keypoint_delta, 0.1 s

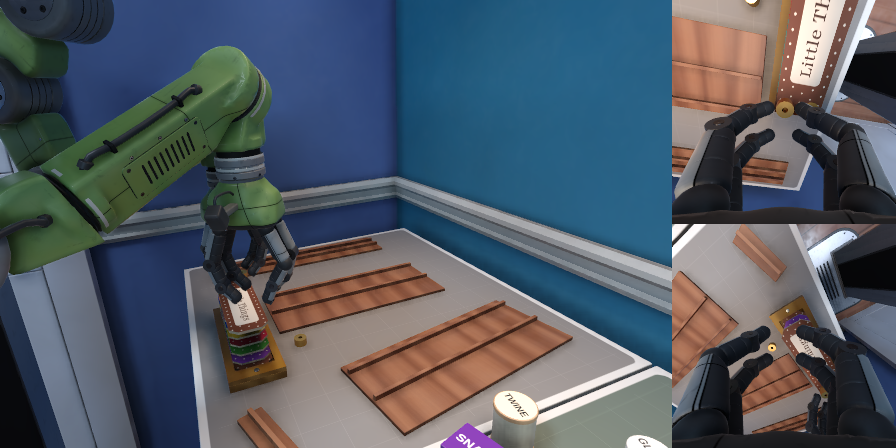R -121 246 497, 0 100 0, -99 0 15, 28, tips 18 -22 147, 18 22 147, -18 22 146, -18 -22 147. L -190 292 668, 0 100 0, -86 0 -51, 22, tips 18 19 146, 18 -19 147, -18 -19 146, -18 18 147. Base. Camera 386, -2 31 95, 100 5 0

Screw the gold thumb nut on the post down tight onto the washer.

R500500500496500501505500499i500500500m500500500r500500500 L499500500508501505494501495t500496500i500505500m500504500r500496500
